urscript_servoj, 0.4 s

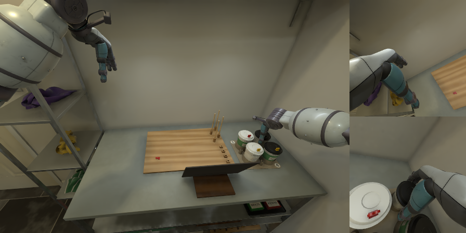R joints 89 67 -103 77 50 -50 76, 734 -667 107, -1 -2 -100, 73 -69 0, 108, tips 21 -6 153, 34 122 154, 9 122 154. L joints 90 39 -47 100 56 -103 43, 743 196 561, 0 0 -100, -100 0 0, 119, tips 22 14 152, 30 -130 154, 6 -130 154. Torso joints 551. Base. Camera 138 -10 747, 81 -10 -58, -12 -99 0
servoj([1.5522, 1.1614, -1.7953, 1.3375, 0.8794, -0.8750, 1.3229]) # right
rq_move(24) # right
set_thumb([0.021, -0.006, 0.153]) # right
set_index([0.034, 0.122, 0.154]) # right
set_middle([0.009, 0.122, 0.154]) # right
servoj([1.5746, 0.6792, -0.8117, 1.7461, 0.9768, -1.8003, 0.7490]) # left
rq_move(0) # left
set_thumb([0.022, 0.014, 0.152]) # left
set_index([0.030, -0.130, 0.154]) # left
set_middle([0.006, -0.130, 0.154]) # left
set_torso([0.551])
set_base([0.000, 0.000, 0.0000])

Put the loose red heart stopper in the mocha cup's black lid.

servoj([1.5717, 1.1777, -1.7810, 1.3618, 0.8879, -0.9039, 1.3038]) # right
rq_move(25) # right
set_thumb([0.021, -0.006, 0.154]) # right
servoj([1.5744, 0.6802, -0.8110, 1.7478, 0.9775, -1.8007, 0.7496]) # left
